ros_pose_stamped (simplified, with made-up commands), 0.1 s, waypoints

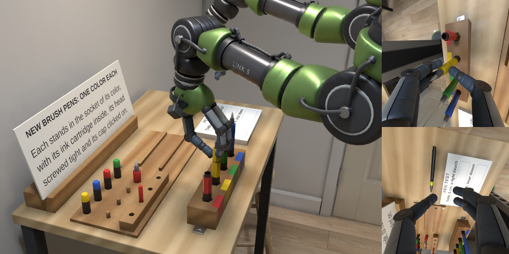R 525 -333 139, 0 1 -100, -97 -25 0, 30, tips 0 -24 145, 12 23 147, -12 23 146. L 401 27 118, -47 11 -88, 85 -19 -48, 12, tips 0 15 145, 12 -14 147, -12 -14 147. Base. Camera 193 777 585, 29 -83 -47, -94 -33 1
right_pose: {position: {x: 0.5251, y: -0.3327, z: 0.1386}, orientation: {x: -0.791, y: 0.612, z: 0.002, w: 0.002}}
right_gripper: {position: 0.0300}
right_thumb: {thumb_x: 0.0000, thumb_y: -0.0243, thumb_z: 0.1453}
right_index: {index_x: 0.0115, index_y: 0.0228, index_z: 0.1469}
right_middle: {middle_x: -0.0115, middle_y: 0.0229, middle_z: 0.1463}
left_pose: {position: {x: 0.4013, y: 0.0269, z: 0.1181}, orientation: {x: -0.755, y: -0.606, z: 0.155, w: 0.195}}
left_gripper: {position: 0.0118}
left_thumb: {thumb_x: 0.0000, thumb_y: 0.0148, thumb_z: 0.1451}
left_index: {index_x: 0.0115, index_y: -0.0141, index_z: 0.1472}
left_middle: {middle_x: -0.0115, middle_y: -0.0142, middle_z: 0.1467}
base: {forward: 0.0000, left: 0.0000, turn_left: 0.000}

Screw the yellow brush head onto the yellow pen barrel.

right_pose: {position: {x: 0.5252, y: -0.3330, z: 0.1385}, orientation: {x: -0.793, y: 0.609, z: -0.004, w: 0.002}}
right_gripper: {position: 0.0303}
right_index: {index_x: 0.0115, index_y: 0.0234, index_z: 0.1468}
right_middle: {middle_x: -0.0115, middle_y: 0.0230, middle_z: 0.1462}
left_pose: {position: {x: 0.4007, y: 0.0290, z: 0.1187}, orientation: {x: -0.679, y: -0.689, z: 0.181, w: 0.178}}
left_gripper: {position: 0.0193}
left_thumb: {thumb_x: 0.0000, thumb_y: 0.0194, thumb_z: 0.1446}
left_index: {index_x: 0.0115, index_y: -0.0180, index_z: 0.1461}
left_middle: {middle_x: -0.0115, middle_y: -0.0187, middle_z: 0.1462}
base: {forward: -0.0006, left: -0.0003, turn_left: 0.000}
